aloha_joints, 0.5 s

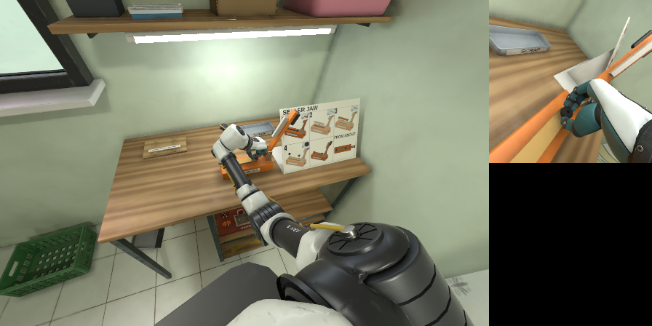R joints 32 9 76 -37 -97 74, 519 -424 886, 0 -14 -99, 7 -99 14, 19, tips 16 29 124, 25 64 125, 6 63 125, -9 40 60, -21 40 54. Torso joints 348. Base. Head -34 45. Camera 76 -49 1449, 56 -39 -73, -56 -83 2
[0.559, 0.158, 1.319, -0.648, -1.690, 1.295, 0.20, 0.016, 0.029, 0.124, 0.025, 0.064, 0.125, 0.006, 0.063, 0.125, -0.009, 0.040, 0.060, -0.021, 0.040, 0.054, 0.348, 0.000, 0.000, 0.000, -0.595, 0.787]

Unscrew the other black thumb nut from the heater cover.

[0.220, 0.501, 1.783, 0.131, -1.249, 0.524, 0.04, 0.016, 0.044, 0.119, 0.022, 0.055, 0.123, 0.006, 0.057, 0.122, -0.010, 0.042, 0.056, -0.021, 0.041, 0.051, 0.349, 0.000, 0.000, 0.000, -0.592, 0.788]
